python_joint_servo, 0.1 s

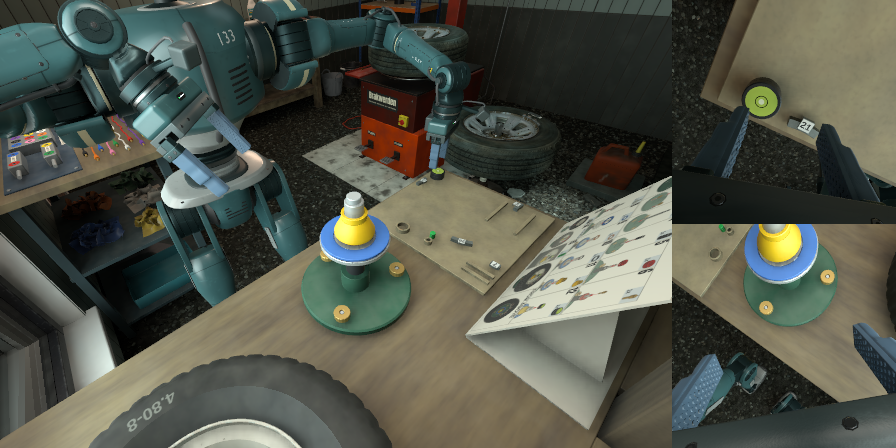R joints 101 45 -76 140 -92 74 -132, 327 -50 291, 33 43 -84, 78 -63 -1, 110. L joints 104 101 -117 111 -97 79 -149, 302 498 81, 0 0 -100, 34 -94 0, 58. Torso joints 435. Base. Camera 767 -158 526, -63 41 -66, 59 80 -6
right.servo_j([1.768, 0.790, -1.335, 2.443, -1.600, 1.298, -2.301])
right.gripper.move(0.110)
left.servo_j([1.807, 1.763, -2.037, 1.936, -1.695, 1.370, -2.602])
left.gripper.move(0.058)
torso.move(0.435)
base.move(0.000, 0.000, 0.000)

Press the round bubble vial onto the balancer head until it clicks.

right.servo_j([1.769, 0.790, -1.334, 2.443, -1.599, 1.299, -2.301])
left.servo_j([1.811, 1.788, -2.062, 1.887, -1.704, 1.350, -2.658])
